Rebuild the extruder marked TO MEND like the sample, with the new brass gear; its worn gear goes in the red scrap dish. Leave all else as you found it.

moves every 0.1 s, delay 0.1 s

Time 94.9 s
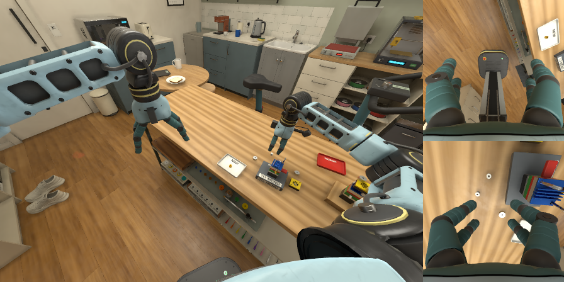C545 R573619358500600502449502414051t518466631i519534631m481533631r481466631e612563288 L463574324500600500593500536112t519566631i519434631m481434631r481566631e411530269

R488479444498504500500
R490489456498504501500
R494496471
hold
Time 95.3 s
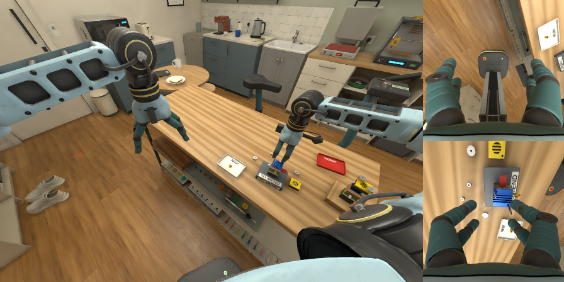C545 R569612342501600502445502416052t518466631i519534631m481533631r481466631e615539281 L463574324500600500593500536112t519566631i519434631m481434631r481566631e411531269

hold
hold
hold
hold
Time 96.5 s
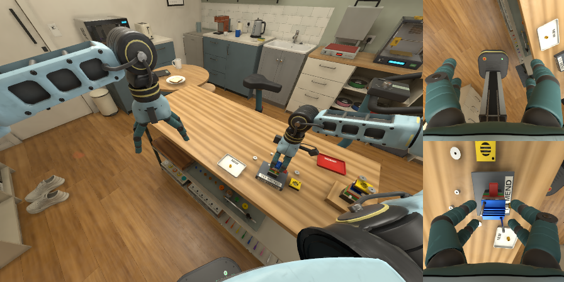C545 R569624339500600499444499417052t518466631i519534631m481533631r481466631e614545283 L463574324500600500593500535112t519566631i519434631m481434631r481566631e411530269

R500508499
hold
R500501499
Rt500505500i500495500m500495500r500505500
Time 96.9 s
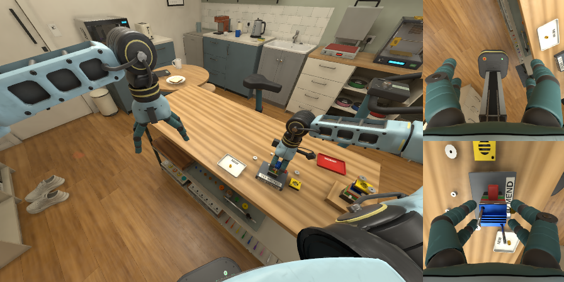C545 R569627339500600499444499417052t518466631i519534631m481533631r481466631e615546283 L463574324500600500593500536112t519566631i519434631m481434631r481566631e411530269

hold
Rt500505500i500495500r500505500
Rt500504500i500495500m500495500r500505500
Ri500495499r500505499
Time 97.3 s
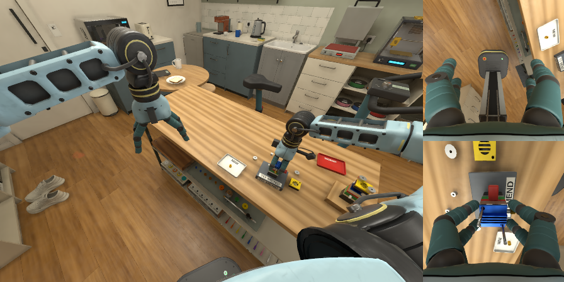C545 R569628339500600499444499417042t518471631i519530631m481529631r481471631e615546283 L463574324500600500593500535112t519566631i519434631m481434631r481566631e411530269

Rt500506499i500490498m500491498r500510498
R499497498t500509498i500487497m500487497r500513497
R499489498
R499479498
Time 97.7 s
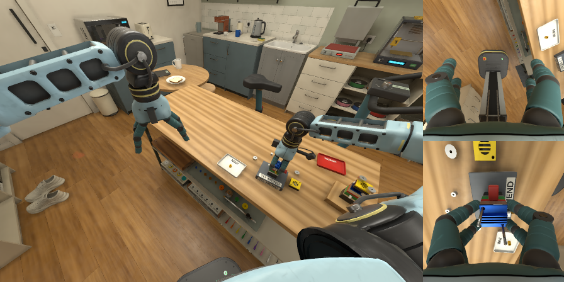C545 R569627339500600499444499417037t518473631i519527631m481527631r481473631e614546283 L463574324500600500593500535112t519566631i519434631m481434631r481566631e411530269

R500468498
R500461498
R500459498
R501460499
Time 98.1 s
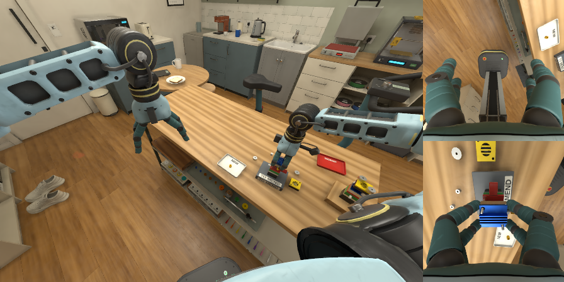C545 R569618339500600500444500417037t518473631i519527631m481527631r481473631e614539281 L463574324500600500593500535112t519566631i519434631m481434631r481566631e411530269

R508469505
R517480511
R531496520
R541510528
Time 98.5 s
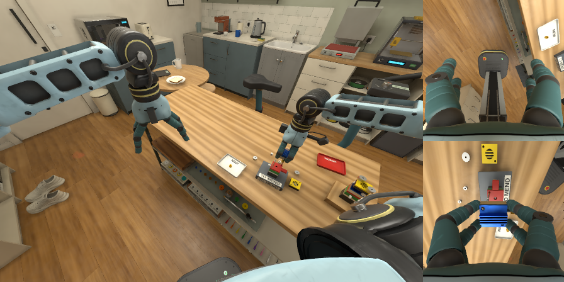C545 R573609342500600500444499417037t518473631i519527631m481527631r481473631e614537280 L463574324500600500593500535112t519566631i519434631m481434631r481566631e411530269

R546523531500500499500
R547532532
R545541530
R542547527
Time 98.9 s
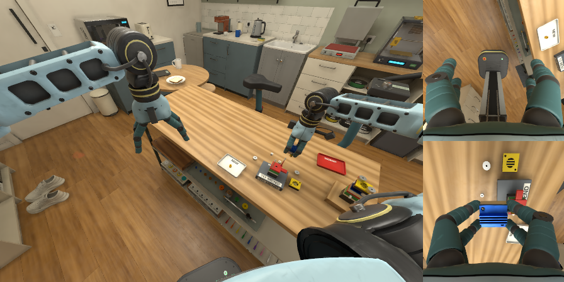C545 R586616352499600499444499417037t518473631i519527631m481527631r481473631e614546283 L463574324500600500593500535112t519566631i519434631m481434631r481566631e411530269

R536555523
R530558518
R522557512
R514550508
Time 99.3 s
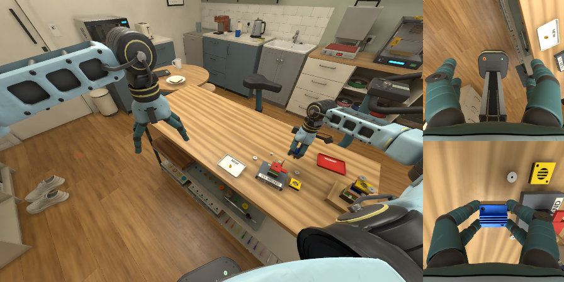C545 R598633360499600499444499417037t518473631i519527631m481527631r481473631e612564287 L463574324500600500593500535112t519566631i519434631m481434631r481566631e411530269

R507539504
R503529501
R501520500
R500513499
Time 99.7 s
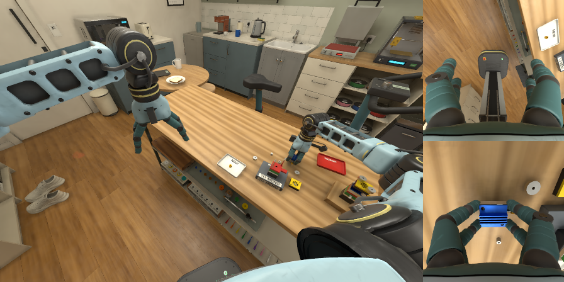C545 R601645362500600499444499417037t518473631i519527631m481527631r481473631e610572288 L463574324500600500593500535112t519566631i519434631m481434631r481566631e411530269

R500507499
hold
hold
hold
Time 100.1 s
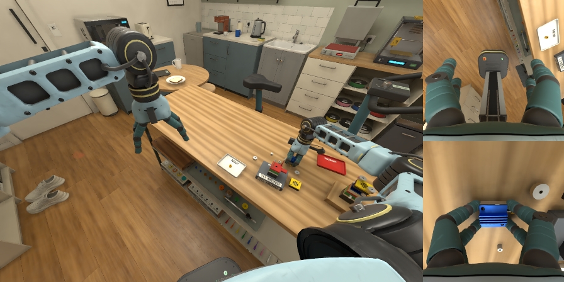C545 R601648362500600500444500417037t518473631i519527631m481527631r481473631e609573288 L463574324500600500593500535112t519566631i519434631m481434631r481566631e411530269

hold
R499499498t500504499i500494499m500494499r500506499
Rt500501500i500501500m500501500r500501500
Rt500498500i500502500m500502500r500498500
Rt500496500i500504500m500504500r500496500
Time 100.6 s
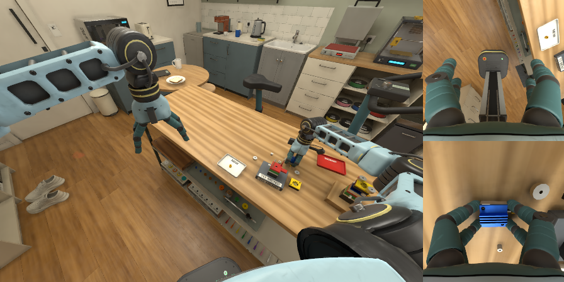C545 R601648362500600500444500417040t518473631i519529631m481528631r481472631e609573288 L463574324500600500593500535112t519566631i519434631m481434631r481566631e411530269

Rt500493500i500505500m500506500r500493500
Ri500505500m500505500
Rr500497500
hold
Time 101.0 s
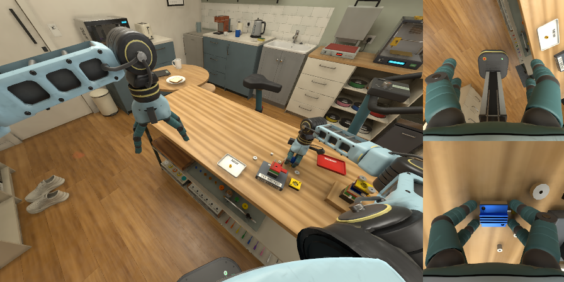C545 R601648362500600500444500417052t518466631i519534631m481534631r481466631e609573288 L463574324500600500593500535112t519566631i519434631m481434631r481566631e411530269

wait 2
R499494499
R499485499
R497471497
R494458494
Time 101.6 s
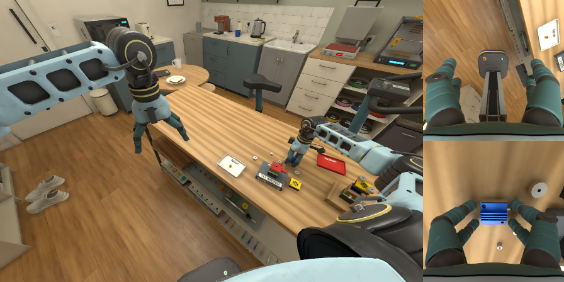C545 R601644362500600500444500417052t518466631i519534631m481534631r481466631e610571288 L463574324500600500593500535112t519566631i519434631m481434631r481566631e411530269

R486449488
R478445483
R469446477
R463450472
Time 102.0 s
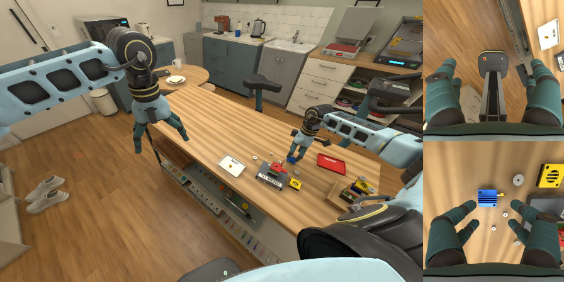C545 R595628358501600500444501417052t518466631i519534631m481534631r481466631e614557285 L463574324500600500593500535112t519566631i519434631m481434631r481566631e411530269

R458456468500500501500
R455461464
R453467463
R453473463e499479491
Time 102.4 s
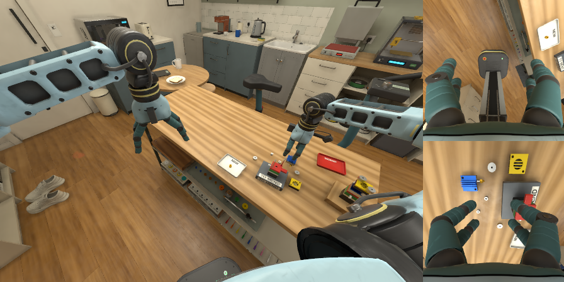C545 R581615348501600501444501417052t518466631i519534631m481534631r481466631e614539282 L463574324500600500593500535112t519566631i519434631m481434631r481566631e411530269

R459482468
R468493475
R479500484
R488502491
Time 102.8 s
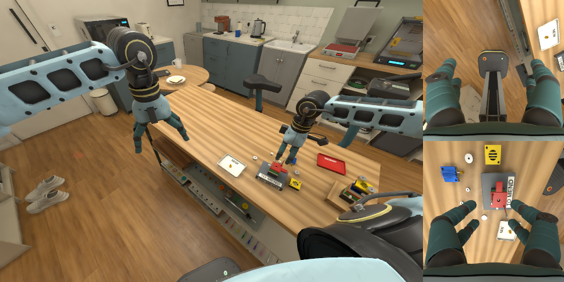C545 R571611340501600501444501417052t518466631i519534631m481534631r481466631e614536280 L463574324500600500593500536112t519566631i519434631m481434631r481566631e411530269

hold
hold
hold
hold
hold
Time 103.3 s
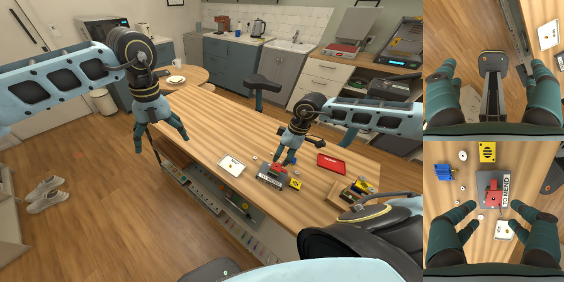C545 R569612339500600500444500417052t518466631i519534631m481534631r481466631e614537280 L463574324500600500593500535112t519566631i519434631m481434631r481566631e411530269

R500509498
R500520498
R500534498
R500543499
R500543499
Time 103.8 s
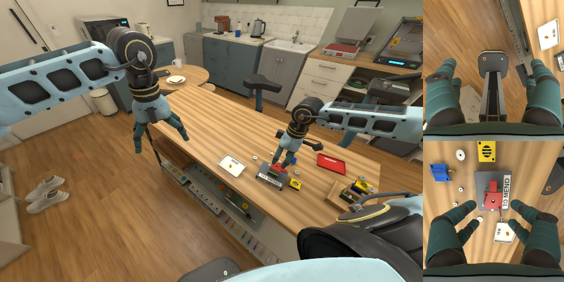C545 R569619339500600500444500417052t518466631i519534631m481534631r481466631e614541282 L463574324500600500593500535112t519566631i519434631m481434631r481566631e411530269

R500537498
R499527498
R499519498
hold
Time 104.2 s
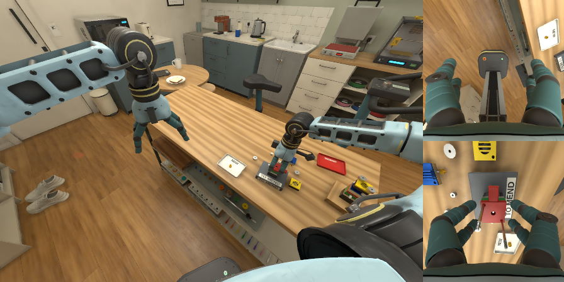C545 R569631339500600500444500417052t518466631i519534631m481534631r481466631e614548284 L463574324500600500593500535112t519566631i519434631m481434631r481566631e411530269

R500505499
hold
Rt500505500i500495500m500495500r500505500
hold
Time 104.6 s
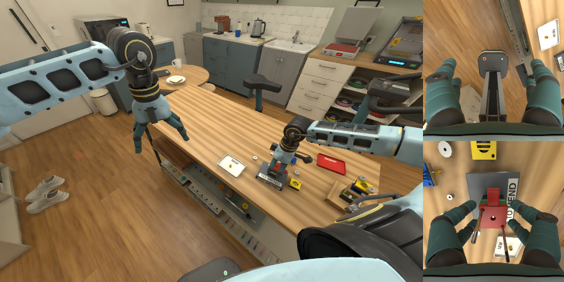C545 R569633339500600500444500417052t518466631i519534631m481534631r481467631e614549284 L463574324500600500593500535112t519566631i519434631m481434631r481566631e411530269

Rt500505500i500495500m500495500r500505500
Rt500505500i500495500m500495500r500505500
Rt500503499i500496499
Rt500506499i500490498m500490498r500510498
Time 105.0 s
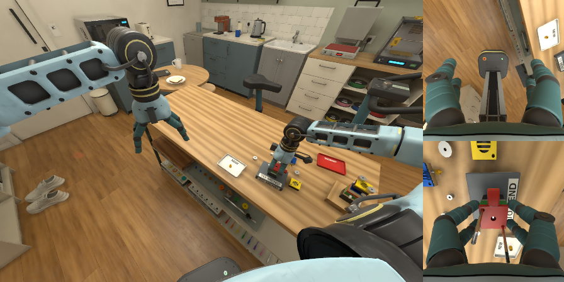C545 R569633339500600500444500417040t518472631i519529631m481528631r481472631e614549284 L463574324500600500593500535112t519566631i519434631m481434631r481566631e411530269

Rt500509498i500484496m500485496r500516496
Rt500510498i500484496m500484496r500517496
R499497498
R499489498
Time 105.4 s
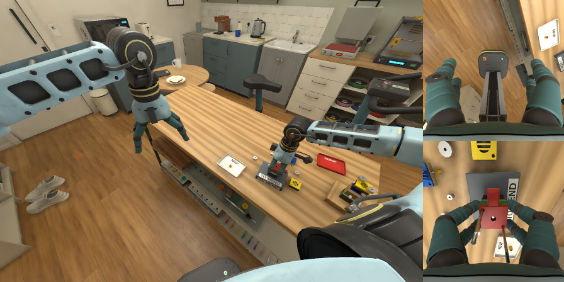C545 R569633339500600500444500417037t518474631i519527631m481527631r481474631e614549284 L463574324500600500593500535112t519566631i519434631m481434631r481566631e411530269

R500478498
R500467498
R500460498
R499456498
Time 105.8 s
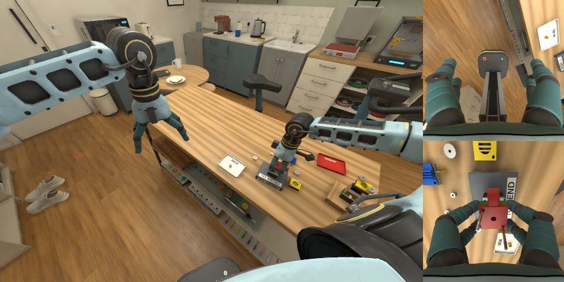C545 R569626339500600500444500417037t518474631i519527631m481527631r481474631e614543283 L463574324500600500593500535112t519566631i519434631m481434631r481566631e411530269

R500455499i500486496r500515496
R500460499
R503469498
R512482498
